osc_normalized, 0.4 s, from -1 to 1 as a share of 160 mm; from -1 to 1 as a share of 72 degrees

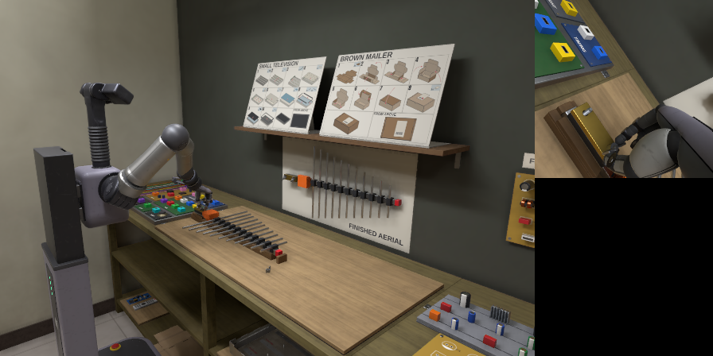R 441 -61 84, -1 0 -100, 99 15 -1, 6, tips 13 26 104, 13 53 105, 5 37 62, -8 34 56. Base. Camera -315 -1461 572, 61 76 -22, 78 -62 0

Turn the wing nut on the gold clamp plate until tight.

[0.001, 0.007, 0.001, -0.004, -0.001, -0.638, 0.87, 0.000, 0.000, 0.000, 0.000, 0.000, 0.000, 0.000, 0.000, 0.000, 0.000, 0.000, 0.000, 0.000, 0.000, 0.000]
